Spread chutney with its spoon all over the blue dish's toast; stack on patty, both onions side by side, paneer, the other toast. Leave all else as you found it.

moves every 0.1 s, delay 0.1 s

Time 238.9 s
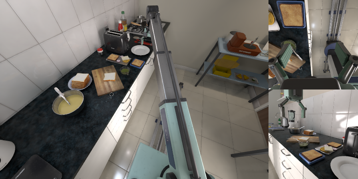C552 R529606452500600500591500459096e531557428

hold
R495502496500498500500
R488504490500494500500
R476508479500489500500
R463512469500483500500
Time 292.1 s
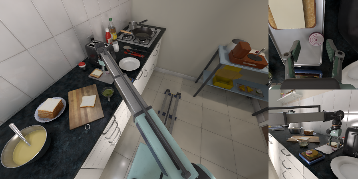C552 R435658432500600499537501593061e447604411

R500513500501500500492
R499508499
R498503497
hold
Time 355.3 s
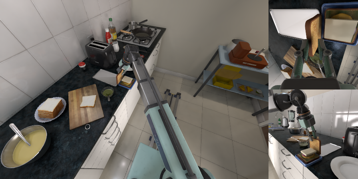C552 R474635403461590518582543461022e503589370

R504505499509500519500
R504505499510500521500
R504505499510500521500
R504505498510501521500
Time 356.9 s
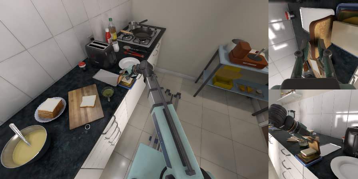C552 R476637402427559535553581475022e522606358

R496501502490500479500
R497501503490500478500
R496501502490500478500
R496501502490500478500
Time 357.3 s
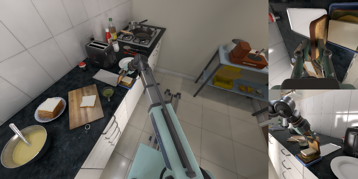C552 R475637402444579527571562466022e512596364

R496501502489500479493
R498501501489500479500
R500501500490500480500
R501501499493500485500
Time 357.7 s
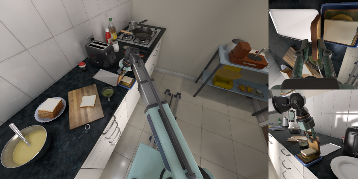C552 R474638403466593516583538460016e500590371

hold
hold
hold
hold
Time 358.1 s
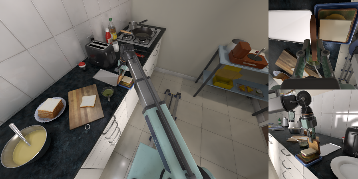C552 R474638403475596512587527459015e497589373

hold
hold
R500500500500500500496
hold
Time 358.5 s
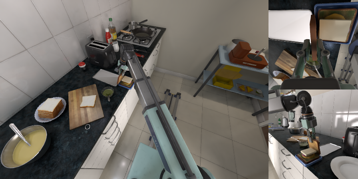C552 R474638403475596512587527459015e497589373

hold
hold
hold
hold
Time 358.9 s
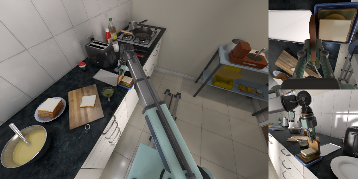C552 R474638403475596512587527459012e497589373

hold
R499492501499498498500
R498483501498495496500
R497471502497490491500
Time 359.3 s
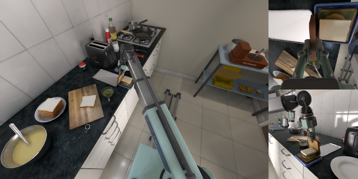C552 R474637403476596511588526459012e496587374

R497464502495485486500
R497468501494479480500
R497478500494475476500
R498490498495473473500
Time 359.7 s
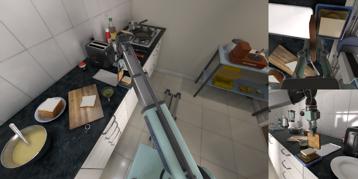C552 R473626403492600503597509476012e485576380

R499497497497472472500
R500502496500472471500
R501504494502471471500
R502507493505471471500
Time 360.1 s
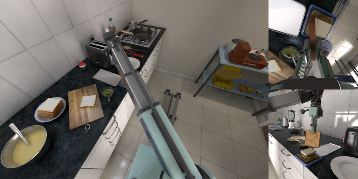C552 R473625402524597503597476508012e469578378

R504508492507471472500
R505511490510472473500
R505513489512472474500
R506514488514472475500
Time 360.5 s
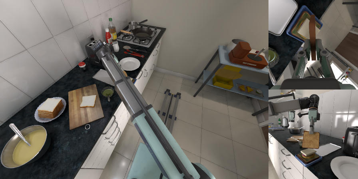C552 R474628399549584523577445534012e459588364

R507515488516471476500
R508516488518471478500
R508518488519472479500
R509519488521472481500
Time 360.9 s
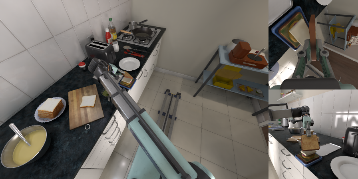C552 R477634395557561555545421542012e461605342

R508519488521473483500
R507516489519477488500
R505512491515482492500
R503507495509489495500
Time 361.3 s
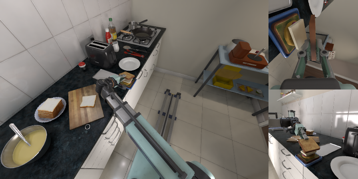C552 R479640392546535582517406531012e471622325

hold
R500501500
hold
hold
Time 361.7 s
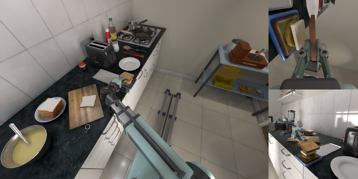C552 R480641391541529587512404526012e473624323

hold
R502506503
R503512505
R503515505
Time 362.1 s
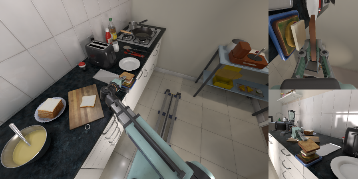C552 R480641391541529587512404526012e473624323

R502514503
R501509501
hold
hold
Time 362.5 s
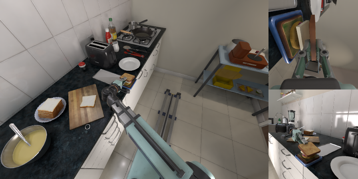C552 R481646392541529587512404526012e474628324

hold
R500500499
R499500499500500500540
R499500499500500500540
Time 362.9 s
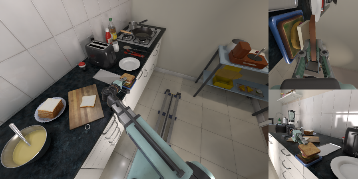C552 R481646392541529587512404526012e474628324

R500500499500500500540
R500500500500500500540
R500500500500500500523
hold
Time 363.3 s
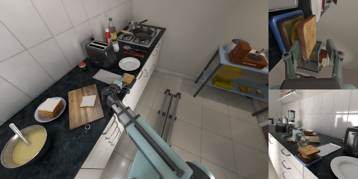C552 R481646392541529587512404526066e473628324

hold
hold
R497499493
R495498487
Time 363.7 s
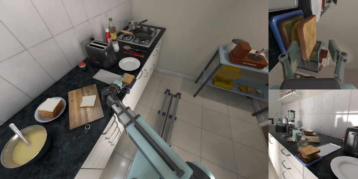C552 R480646392541529587512404526070e473628323

R496497481498500502500
R502497480494499503500
R517499481486498507500
R532502483479497511500
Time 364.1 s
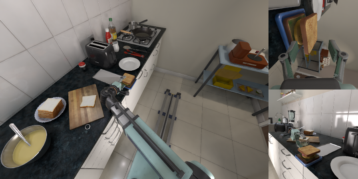C552 R479645387540532586514405529070e473627319

R542505485472496516500
R544507488469495518500
R537509495467495519500
R530512503466496520500
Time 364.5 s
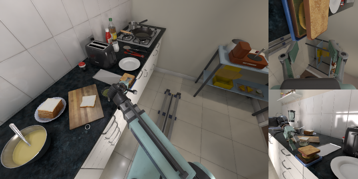C552 R494647381528565571527424559070e494611321

R520515513466497520500
R515517519466498520500
R512517522466498520500
R511517522466499519500
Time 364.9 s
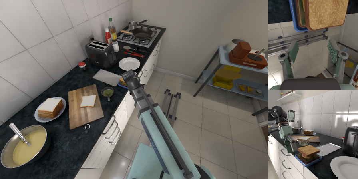C552 R501651385510589545538455581070e505605336

R510514519471499517500
R507511515477499513500
R505506509486500508500
R502503504
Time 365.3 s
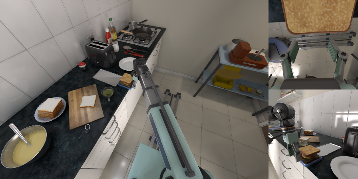C552 R504657392489599509541496591070e517604364

hold
R500500500500500500500
R500500500
hold
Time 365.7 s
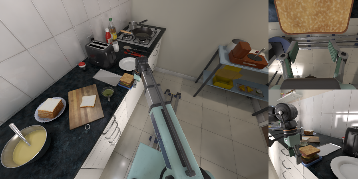C552 R505657392487599506542500591070e518604365

R499504500
R497512501
R494515503
R491512504
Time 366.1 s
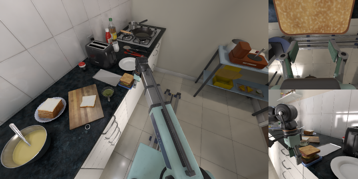C552 R504659392487599506542500591070e517607365

R489506505
R489502505
R489501505
R488501506
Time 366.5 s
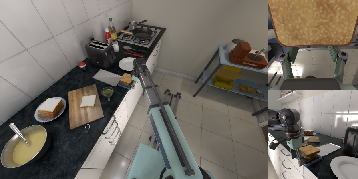C552 R501662394488599506542500591070e514608367

R487501506
R487501506
R488500506
R488500505
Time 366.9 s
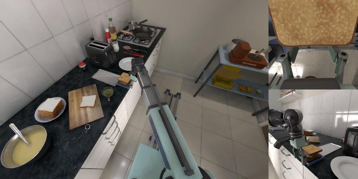C552 R497662396488599506542500591070e510608369

R490500505
hold
hold
hold
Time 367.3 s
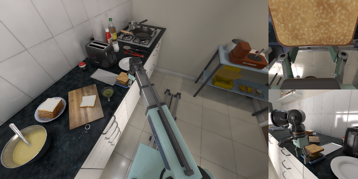C552 R494662397488599506542500591070e508608370

R509499496
R517494492
R520480491501500502500
R516463493501500503500
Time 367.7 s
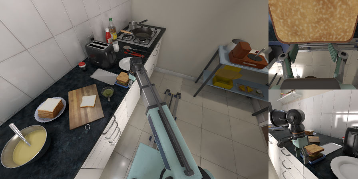C552 R497661396487599506542500591070e512606368

R509443496502500505500
R504431498503500506500
R501434499503500506500
R500448500502500505500
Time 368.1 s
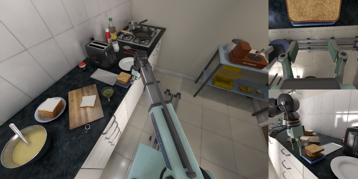C552 R500642394482598509542500591070e517590366

R499469500
hold
hold
hold
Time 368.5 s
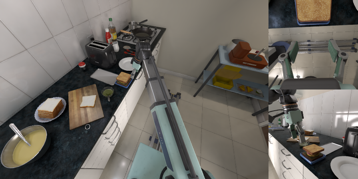C552 R500631394478597510542500591070e518583365

hold
hold
hold
hold
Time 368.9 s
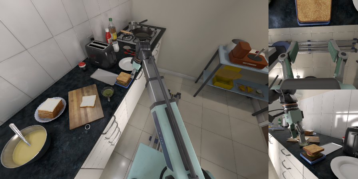C552 R500631394478597510542500591070e518583365

hold
hold
hold
hold
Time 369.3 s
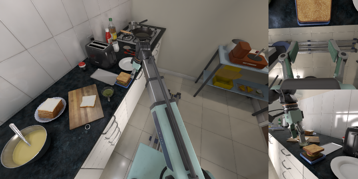C552 R500631394478597510542500591070e518583365

hold
hold
hold
hold
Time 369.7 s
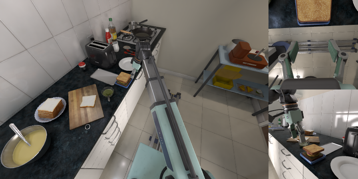C552 R500631394478597510542500591070e518583365

hold
hold
hold
hold
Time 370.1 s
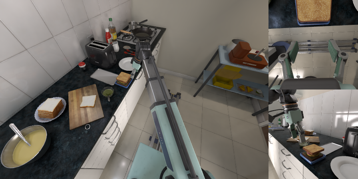C552 R500631394478597510542500591070e518583365

done
